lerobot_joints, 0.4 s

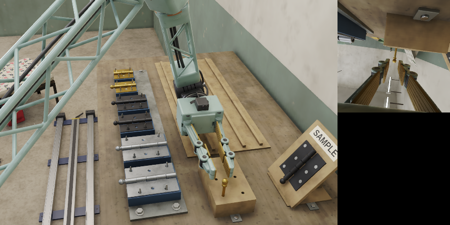R joints 43 59 101 -43 101 -14, 268 -533 97, -100 1 -7, -1 -100 0, 30. Torso joints 82. Base. Camera -305 -300 659, 82 -15 -56, -18 -98 1
{"j1.pos": 43.0, "j2.pos": 58.6, "j3.pos": 100.7, "j4.pos": -43.4, "j5.pos": 101.2, "j6.pos": -14.0, "grip.pos": 17, "t1.pos": 82.0, "forward.pos": 0.0, "left.pos": 0.0, "turn_left.pos": 0.0}

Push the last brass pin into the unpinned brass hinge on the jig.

{"j1.pos": 43.2, "j2.pos": 58.4, "j3.pos": 101.7, "j4.pos": -44.0, "j5.pos": 100.4, "j6.pos": -13.5, "grip.pos": 17, "t1.pos": 81.9, "forward.pos": 0.0, "left.pos": 0.0, "turn_left.pos": 0.0}
